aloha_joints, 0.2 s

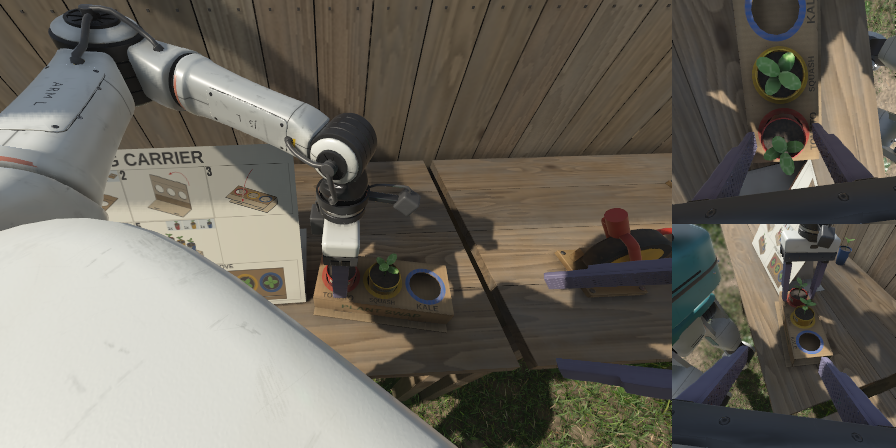R joints 91 62 -87 111 133 -67 118, 380 -106 1007, -18 72 -67, 97 24 0, 100. L joints 103 51 -108 130 -88 79 -159, 338 184 888, 0 0 -100, -84 -55 0, 78. Torso joints 338. Base. Head 36 49. Camera 133 46 1304, 53 39 -75, 59 -81 0
[1.797, 0.884, -1.879, 2.268, -1.544, 1.376, -2.774, 0.61, 1.580, 1.077, -1.521, 1.932, 2.315, -1.170, 2.056, 0.78, 0.338, 0.000, 0.000, 0.000, 0.630, 0.853]

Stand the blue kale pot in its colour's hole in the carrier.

[1.846, 0.892, -1.833, 2.270, -1.467, 1.424, -2.786, 0.61, 1.580, 1.077, -1.520, 1.933, 2.315, -1.170, 2.056, 0.78, 0.338, 0.000, 0.000, 0.000, 0.629, 0.853]
